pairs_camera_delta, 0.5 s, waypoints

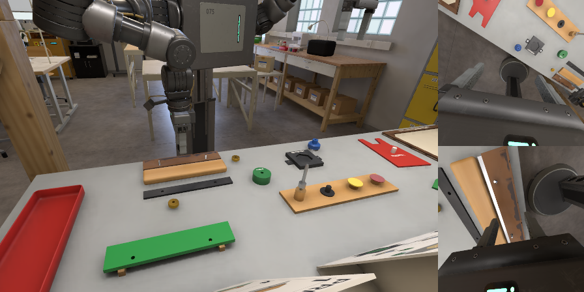R -120 -4 710, -3 87 49, -29 -47 83, 55. L 407 -337 685, -3 87 49, -81 26 -52, 110. Camera 414, 3 -87 -49

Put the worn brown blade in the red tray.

R: position x=+0 y=+42 z=+23 | L: position x=+0 y=+0 z=+0 rotation rx=+0.0 ry=-0.1 rz=+0.0
